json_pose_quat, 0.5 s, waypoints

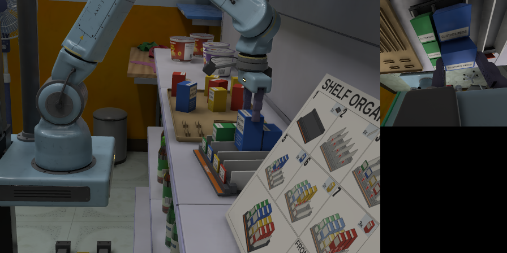R 493 -190 128, 0 0 -100, 10 -99 0, 54. Base. Camera 251 -1193 413, 11 94 -31, 99 -10 6
{"arm": {"position": [0.493, -0.190, 0.128], "rotation": [0.001, 0.999, 0.052, -0.001], "gripper": 0.054}, "base": [0.000, 0.000, 0.000]}

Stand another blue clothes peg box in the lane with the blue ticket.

{"arm": {"position": [0.495, -0.189, 0.095], "rotation": [0.002, 0.999, 0.049, 0.000]}, "base": [0.000, -0.001, 0.000]}
